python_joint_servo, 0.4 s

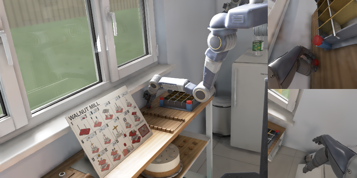R joints 74 84 -49 100 77 -96 18, 459 -375 422, 0 0 -100, 100 0 0, 96, tips 15 -12 123, 21 106 124, 4 106 125, -13 107 122, -28 104 102. L joints -3 26 15 65 18 -53 -72, 617 220 19, 27 26 -92, -71 71 -1, 21, tips 15 -28 124, 24 -66 126, 6 -63 125, -10 -40 60, -21 -39 54. Torso joints 616. Base. Camera -590 1290 706, 74 -59 -33, -65 -75 -10
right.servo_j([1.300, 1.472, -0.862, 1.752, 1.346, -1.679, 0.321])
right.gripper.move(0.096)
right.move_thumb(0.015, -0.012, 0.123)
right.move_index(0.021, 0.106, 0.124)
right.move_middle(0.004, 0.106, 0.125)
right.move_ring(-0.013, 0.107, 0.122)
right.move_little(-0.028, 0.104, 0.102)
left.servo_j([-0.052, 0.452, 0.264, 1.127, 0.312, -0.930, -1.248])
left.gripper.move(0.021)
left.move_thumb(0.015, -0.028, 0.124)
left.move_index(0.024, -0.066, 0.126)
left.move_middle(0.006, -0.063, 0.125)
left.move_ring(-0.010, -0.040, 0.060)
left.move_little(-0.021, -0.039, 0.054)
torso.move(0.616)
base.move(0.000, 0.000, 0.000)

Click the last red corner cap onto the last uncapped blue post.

right.servo_j([1.302, 1.472, -0.861, 1.754, 1.347, -1.679, 0.321])
left.servo_j([-0.076, 0.359, 0.258, 1.325, 0.296, -1.031, -1.184])
left.gripper.move(0.006)
left.move_thumb(0.016, -0.038, 0.122)
left.move_index(0.023, -0.057, 0.124)
left.move_middle(0.007, -0.061, 0.124)
left.move_ring(-0.009, -0.041, 0.057)
left.move_little(-0.021, -0.040, 0.051)
